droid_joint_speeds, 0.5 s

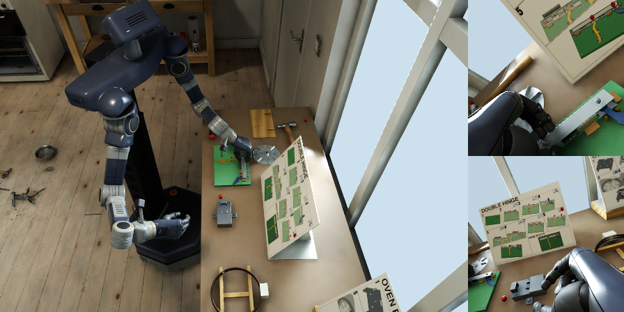R joints 86 36 -40 84 90 -103 -6, 386 -369 1040, -7 82 -57, 100 8 0, 9, tips 15 30 124, 15 64 125, 6 43 74, -10 41 66, -21 40 59. L joints 36 19 -77 104 -15 -92 61, 447 103 889, 0 2 -100, -93 -36 -1, 15, tips 15 -31 125, 24 -62 125, 5 -60 125, -10 -43 56, -22 -42 51. Torso joints 652. Base. Camera 807 -908 2077, -25 63 -74, 93 37 0

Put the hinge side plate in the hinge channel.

[0.00, 0.00, 0.00, 0.00, 0.00, 0.00, 0.00, 0.91, 0.000, 0.000, 0.000, 0.000, 0.000, 0.000, 0.000, 0.000, 0.000, 0.000, 0.000, 0.000, 0.000, 0.000, 0.000, 0.00, 0.00, 0.00, 0.00, 0.00, 0.00, 0.00, 0.79, -0.001, 0.035, 0.009, 0.001, -0.018, 0.003, 0.000, -0.024, 0.008, 0.000, 0.000, 0.000, 0.000, 0.000, 0.000, 0.000, 0.000, 0.000, 0.000]
